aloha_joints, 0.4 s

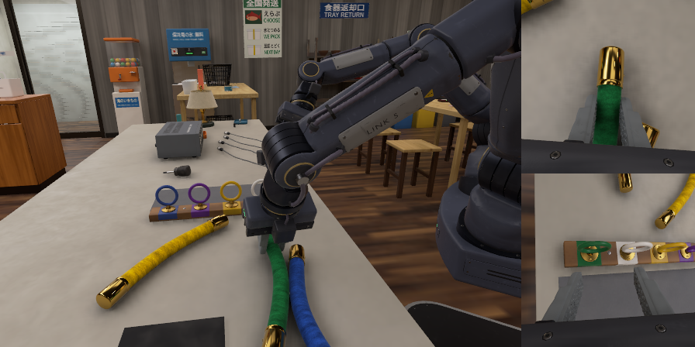R joints -35 57 -3 58 22 59 69, 522 211 124, -6 61 -79, 73 57 38, 54. L joints 61 24 23 91 4 52 88, 434 468 24, 32 -32 -89, -71 -70 -1, 23. Torso joints 357. Camera 184 909 341, 49 -80 -33, -86 -52 -2
[1.059, 0.421, 0.395, 1.583, 0.064, 0.911, 1.537, 0.21, -0.605, 0.995, -0.046, 1.020, 0.380, 1.033, 1.211, 0.49, 0.357]

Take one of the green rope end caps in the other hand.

[1.067, 0.276, 0.399, 1.491, 0.119, 1.124, 1.529, 0.00, -0.594, 1.018, -0.039, 1.048, 0.386, 0.988, 1.186, 0.49, 0.357]
